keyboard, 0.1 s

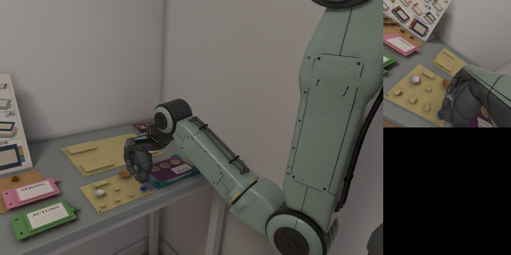R -126 432 668, -5 100 -1, -59 -2 80, 5, tips 22 38 128, 24 72 130, 8 53 83, -13 49 73. Base. Camera 461, 3 37 93, 100 -8 0

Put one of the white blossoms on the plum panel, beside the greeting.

> d17 w10 k1 j1 x2
